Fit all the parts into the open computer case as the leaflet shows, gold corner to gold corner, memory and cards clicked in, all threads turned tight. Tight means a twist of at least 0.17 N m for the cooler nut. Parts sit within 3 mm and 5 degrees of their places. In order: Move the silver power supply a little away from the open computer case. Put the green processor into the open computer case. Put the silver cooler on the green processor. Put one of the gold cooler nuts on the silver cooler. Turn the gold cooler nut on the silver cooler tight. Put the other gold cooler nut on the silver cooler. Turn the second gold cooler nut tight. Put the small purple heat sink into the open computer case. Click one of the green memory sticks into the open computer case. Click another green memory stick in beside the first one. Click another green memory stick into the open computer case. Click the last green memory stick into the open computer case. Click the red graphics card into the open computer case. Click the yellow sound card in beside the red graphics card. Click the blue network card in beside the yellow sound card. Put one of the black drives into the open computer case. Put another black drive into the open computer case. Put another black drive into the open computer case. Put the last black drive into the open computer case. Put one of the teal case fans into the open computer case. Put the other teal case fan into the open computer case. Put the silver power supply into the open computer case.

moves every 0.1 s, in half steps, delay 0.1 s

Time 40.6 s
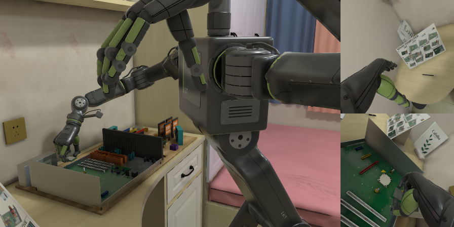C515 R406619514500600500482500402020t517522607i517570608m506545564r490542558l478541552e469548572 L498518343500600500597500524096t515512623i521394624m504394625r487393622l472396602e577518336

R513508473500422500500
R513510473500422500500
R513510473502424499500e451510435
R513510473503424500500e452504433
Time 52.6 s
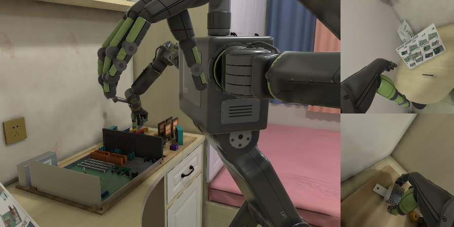C515 R456623638499600500525501597068t515505625i524588626m506589625r490540566l479539560e501521592 L498517343500600500597500524096t515512623i521394624m504394625r487393622l472396602e578518336

hold
R499498498
Rt500504500i500496500m500495500
hold
Ri500496500m500495500
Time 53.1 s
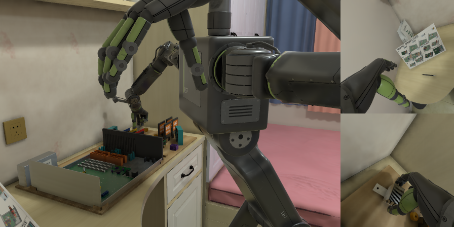C515 R456623638499600500525501597065t515507625i524586626m506586625r490540566l479539560e500521592 L498517343500600500597500524096t515512623i521394624m504394625r487393622l472396602e578518336

Rt500503500i500495500m500495500
Rt500503500m500495500
Rt500503500i500495500m500499500
Rt500503500i500495500m500501500
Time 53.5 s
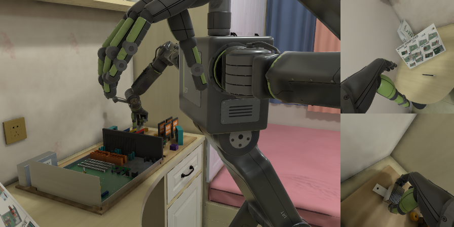C515 R456623638499600500525501597056t515510625i524582626m506581625r490540566l479539560e500521592 L498517343500600500597500524096t515512623i521394624m504394625r487393622l472396602e578518336

Rt500504500i500495500
Rt500506499i500497499m500496499
Rt501520497i499491499m500489498r500500497l500500498
Rt503533493i498484497m499483496
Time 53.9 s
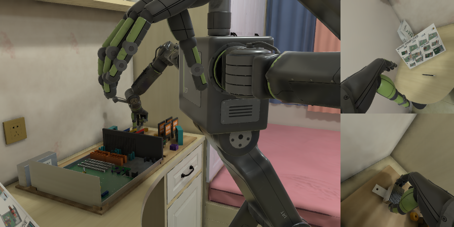C515 R456623638499600500525501597053t515512624i524579625m506580625r490540566l479539560e500521592 L498517343500600500597500524096t515512623i521394624m504394625r487393622l472396602e578518336

Rt503535492i498482497m499483496r500500497l501500497
Rt504537490i498480496m499481495r500500497l501501497
Rr500500497
R500490497r500500497l500500498
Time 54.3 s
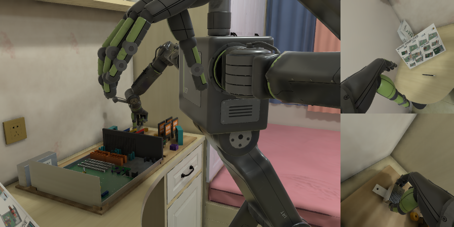C515 R456623638499600500525501597050t515514624i523578625m506579625r490540562l479540556e500521592 L498517343500600500597500524096t515512623i521394624m504394625r487393622l472396602e578518336

R499470496r500500497l500500498
R497446490502498499500
R489426464500490500500t502536490m500482495r500501497l500501498
R479412434500482500500
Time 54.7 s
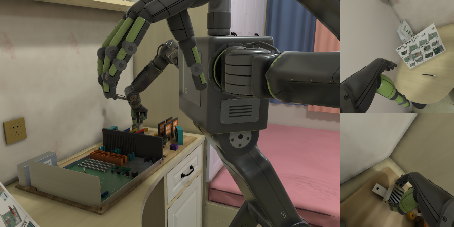C515 R456615636499600500523500597050t516514624i523579625m506579625r490540559l479540553e506515592 L498517343500600500597500524096t515512623i521394624m504394625r487393622l472396602e578518336

R473412411500476500500
R467422398500472500500r499501499l500501499e539478499
R461438388499468498500
R458454380499466498500
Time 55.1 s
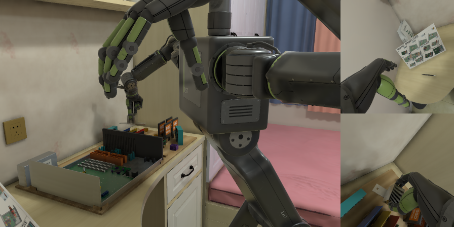C515 R450599619499600500507500600050t515514624i523578625m506579625r490541557l478541552e514510592 L498517343500600500597500524096t515512623i521394624m504394625r487393622l472396602e577518336

R457466375500466500500r500501499l500501499
R458474373497466500500
R458482373497466500500
R456490374500464500500
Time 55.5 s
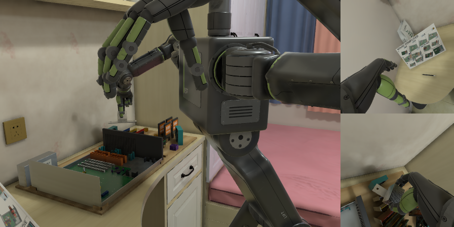C515 R440590589499600500478500598050t515514624i523578625m506579625r490542556l478542551e509513592 L498517343500600500597500524096t515512623i521394624m504394625r487393622l472396602e577518336

R458498373500464500500
R458502373499464498500
R458510373499464498500
R459518374498466501500
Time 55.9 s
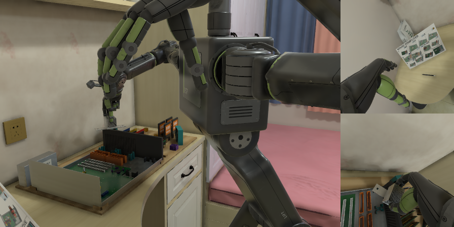C515 R432590564500600500455500589050t515514624i523578625m506579625r490542556l478542551e498520591 L498517343500600500597500524096t515512623i521394624m504394625r487393622l472396602e577518336

R459526377498466501500e412556460
R460534379500466500500e413558451
R460536379500466500500e418558443
R463538379497466500500
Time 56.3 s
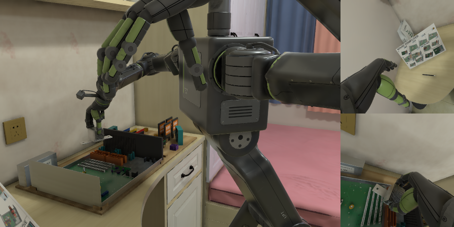C515 R423596536500600500433500575050t515514624i523578625m506579625r490542556l478542551e478534582 L498517343500600500597500524096t515512623i521394624m504394625r487393622l472396602e577518336

R462534382498468501500
R464534388500468500500
R470530403500472500500
R476526426498480501500
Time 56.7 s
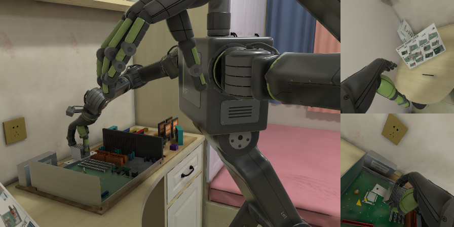C515 R414605510501600499417501555050t515514624i523578625m506579625r490542556l478542551e463546567 L498518342500600500597500524096t515512623i521394624m504394625r487393622l472396602e577518336

R488524459498488501500
R497524490
R502514503
hold
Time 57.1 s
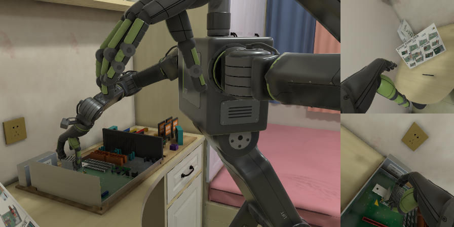C515 R411611499501600499411501546050t515514624i523578625m506579625r490542556l478542551e459551560 L498518342500600500597500524096t515512623i521394624m504394625r487393622l472396602e577518336

hold
hold
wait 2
R502496503
R503496505
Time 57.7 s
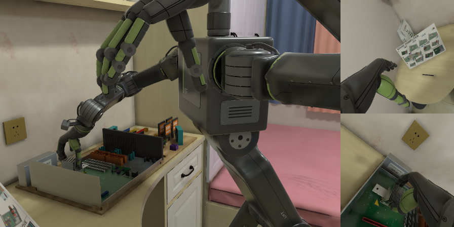C515 R411612500501600499412501547050t515514624i523578625m506579625r490542556l478542551e459551560 L498518342500600500597500524096t515512623i521394624m504394625r487393622l472396602e577518336

hold
hold
hold
R502500503501498502500
R502504503
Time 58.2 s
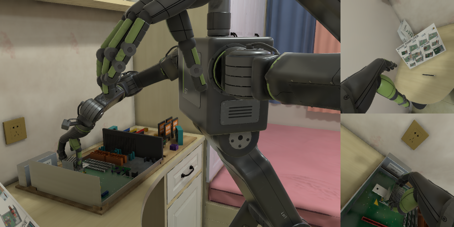C515 R411612500501600499412501547050t515514624i523578625m506579625r490542556l478542551e459551560 L498518342500600500597500524096t515512623i521394624m504394625r487393622l472396602e577518336

R502504503
R501504502500500503500
R503502500e497494500
R503500498500500500500e496496498
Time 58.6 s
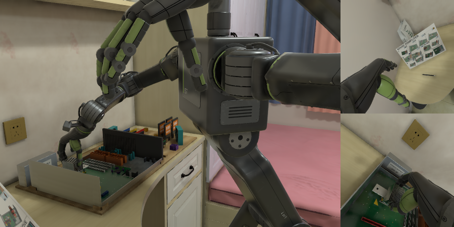C515 R411613500499600500411499546050t515514624i523578625m506579625r490542556l478542551e459551560 L498518342500600500597500524096t515512623i521394624m504394625r487393622l472396602e577518336

R501500502
R499502506t501536490r500501500
R499502506
R501506502
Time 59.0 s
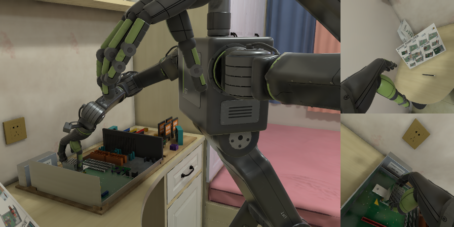C515 R411614500499600500411500546050t515514624i523578625m506579625r490542556l478542551e459551560 L498518342500600500597500524096t515512623i521394624m504394625r487393622l472396602e577518336

R501510504
R500510507
R503508500
R504506492
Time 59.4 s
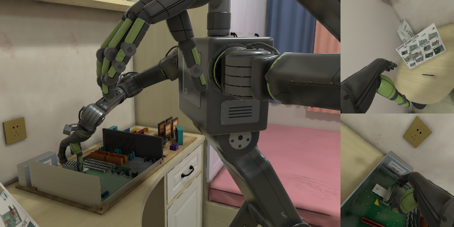C515 R411616501500600499411500546050t514514624i523578625m506579625r490543556l478542551e460552560 L498518342500600500597500524096t515512623i521394624m504394625r487393622l472396602e577518336

R502504499
R499502508
R501502504
R504500495
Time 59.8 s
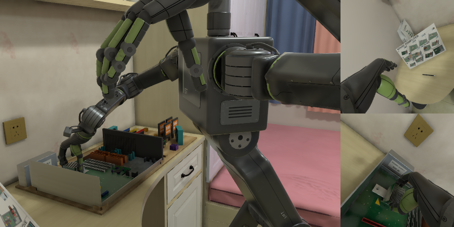C515 R411617500499600499411500546050t514514624i523578625m506579625r490543556l478542551e460553560 L498518342500600500597500524096t515512623i521394624m504394625r487393622l472396602e577518336

R503502498
R501502502
hold
R502502503
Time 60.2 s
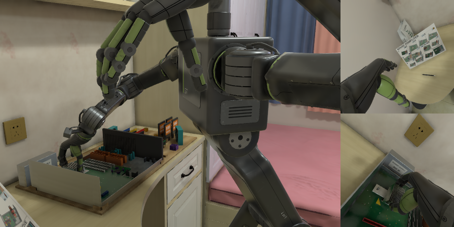C515 R411618500499600500411499546050t514514624i523578625m506579625r490543556l478542551e460553559 L498518342500600500597500524096t515512623i521394624m504394625r487393622l472396602e577518336

Rt504536490
hold
Rt503528494i499485497m500486496
Rt500510499i500495499m500495499
Rt500499500i500501500m500501500
Rt500497500i500503500m500503500
Rt500495500i500505500m500505500
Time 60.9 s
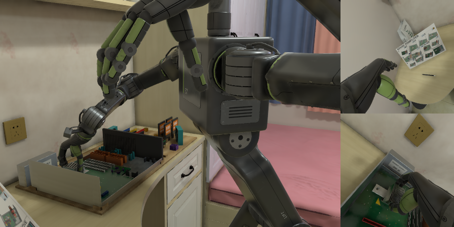C515 R411618500499600500411500546053t514512624i524580625m506580625r490543556l478542551e460553560 L498518342500600500597500524096t515512623i521394624m504394625r487393622l472396602e577518336

Rt500492500i500509500m500509500r500498503l501498503
Rt500495500i500506500m500506500r500497504l501497504
Rt501498500i500502500m500502500r500499505l500499504
R501496502t501501500r500499503l500499502
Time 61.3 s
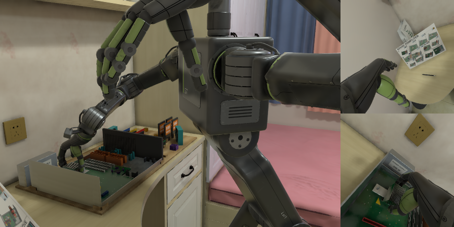C515 R411618500499600500411500546067t514505624i524588625m506588625r490541558l479540553e460553559 L498518342500600500597500524096t515512623i521394624m504394625r487393622l472396602e577518336

R501478502l500500502
R501460502t500501500m500499500r500500502
R501462502t500501500r500500502l500500502
R501474502r500500502
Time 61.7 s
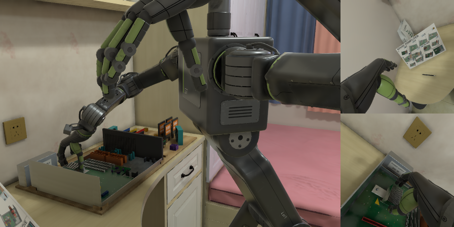C515 R411613500499600500411499546065t515506624i524587625m506587625r490541562l478540556e459551560 L498518342500600500597500524096t515512623i521394624m504394625r487393622l472396602e577518336

R500486503r500500502l501500502
Rr500500502
Rr500500502
Rl500500501
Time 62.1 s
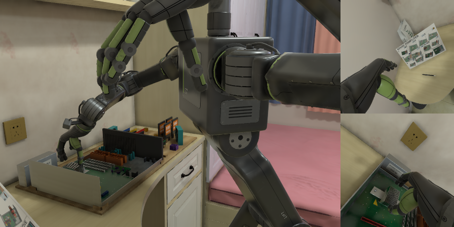C515 R411611500499600500411500546065t515507624i524587625m506587625r490540565l479540559e459551561 L498518342500600500597500524096t515512623i521394624m504394625r487393622l472396602e577518336

Rr500500501
Rt500498501i499503501m500495499
Rt500492501i497509501m499479490
Rt500486500i494515500m499464472
Rt500484498i493515498m500465460
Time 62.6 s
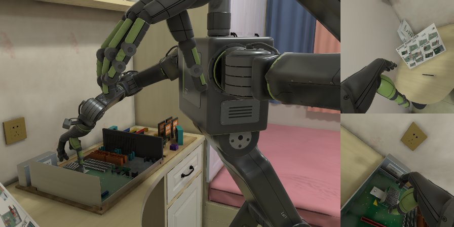C515 R411611500499600500411500546066t515502625i522593626m505572619r490540566l478540559e459551561 L498518342500600500597500524096t515512623i521394624m504394625r487393622l472396602e577518336

Rm502479462
hold
Rm500499491
Rm500500496
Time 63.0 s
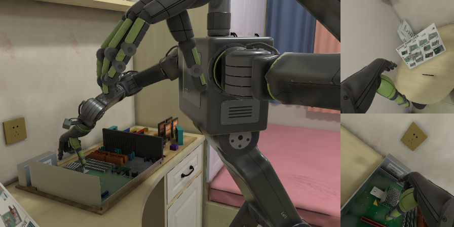C515 R411611500499600500411500546070t515488623i516604624m506544576r490540566l478540559e459551561 L498518342500600500597500524096t515512623i521394624m504394625r487393622l472396602e577518336

R503496505t500505501i499495501m500500498
R511490529500508500500t500511501i499488501e510484520
R522482561500518500500t500515501i499488500
R532478593500526500500t500513500i500493499
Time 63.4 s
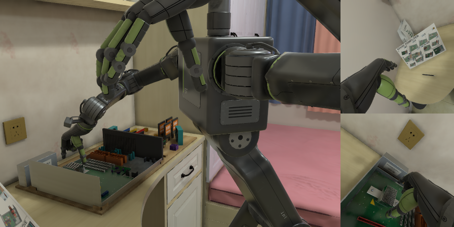C515 R414609507499600500414499552054t515499624i515592626m506544574r490540566l478540559e462548565 L498518342500600500597500524096t515512623i521394624m504394625r487393622l472396602e578518336

R543476615500532500500t500512500i500492499
R545474625500536500500t500513500i500488500
R545474628500536500500t500513500i500487500
R547476627499536498500t500511500i500488500
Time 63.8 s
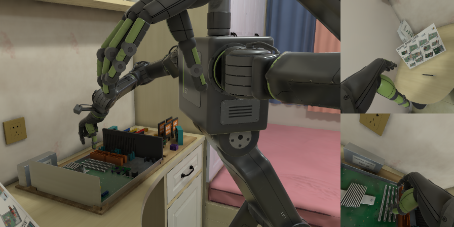C515 R423603533499600500431499572032t515514625i515580625m506544574r490540566l478540559e477538580 L498518343500600500597500524096t515512623i521394624m504394625r487393622l472396602e578518336

R545476625499536498500t500502500i500496500
R543476625500536500500t501513498i502486498m500500498r500500498l501500499
R545480625500536500500t500502500i500498500m499500500r500500501l500499500
R547486627500538500500t501507499i501492499m500500499r499500500
